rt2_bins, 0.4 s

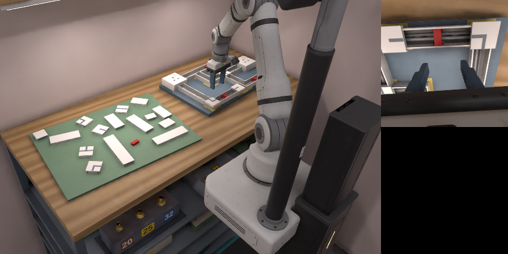R 532 -233 965, 0 0 -100, -11 99 0, 56. Base. Camera -367 762 1744, 58 -54 -61, -66 -75 4

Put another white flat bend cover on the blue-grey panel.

0 159 212 128 128 129 139 125 128 128 128
